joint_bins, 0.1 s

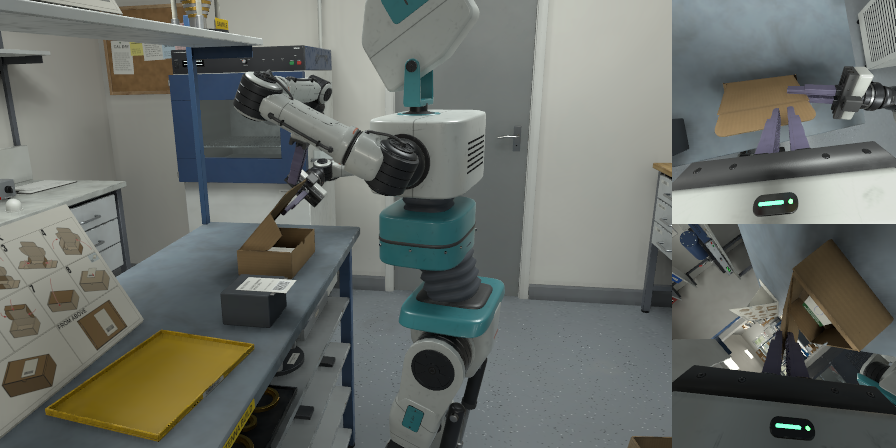R joints 59 51 -67 87 143 -57 53, 502 -79 1024, 2 96 -28, -72 -18 -67, 8. L joints 117 12 -91 101 95 -82 104, 440 -46 1124, 37 -12 -92, 19 -96 20, 14. Torso joints 394. Base. Camera -331 1261 1400, 43 -86 -26, -90 -44 -3

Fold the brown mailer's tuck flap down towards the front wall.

128 128 128 128 128 128 128 0 127 123 127 128 126 129 133 28 128 128 128 128
